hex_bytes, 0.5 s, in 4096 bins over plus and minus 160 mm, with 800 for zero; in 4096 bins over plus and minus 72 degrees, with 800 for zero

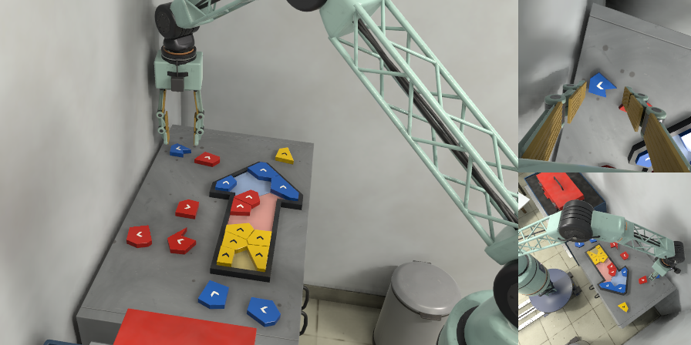R -159 821 1247, 1 100 -1, 100 -1 2, 71. Base. Camera 886, 5 60 80, 100 -8 0

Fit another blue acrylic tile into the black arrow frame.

80F7F182B8017FC815988800800800
